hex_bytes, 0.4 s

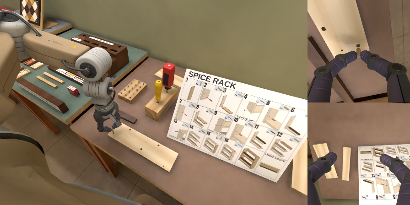R 380 254 53, 0 100 0, -86 0 52, 70, tips 0 -44 146, 0 43 147. L -175 527 334, -6 100 4, -72 -1 -70, 3, tips 0 10 146, 0 -10 147. Base. Camera 588, 0 74 67, 100 0 0

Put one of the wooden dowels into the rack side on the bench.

80080080080080080071180080080080080080080B80585C800800800FFF800800800800800800800800800
